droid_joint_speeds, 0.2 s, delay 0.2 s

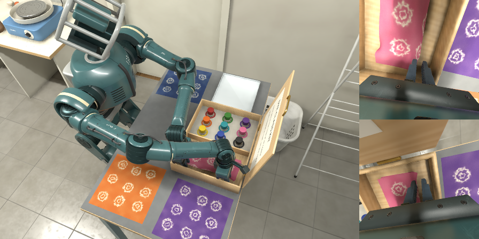R joints 94 14 -116 52 -77 65 -144, 642 -142 37, 17 0 -98, 0 -100 0, 14. L joints 89 -12 -102 68 -96 78 -98, 455 -141 37, 16 0 -99, 0 -100 0, 14. Torso joints 352. Base. Camera 694 -659 1091, -27 55 -79, 92 38 -5

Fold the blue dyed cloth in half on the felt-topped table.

[0.08, 0.03, 0.02, 0.06, 0.01, 0.07, 0.01, 0.87, 0.07, 0.02, 0.05, 0.02, 0.05, 0.06, -0.01, 0.87, 0.000, 0.000, 0.000, 0.00]
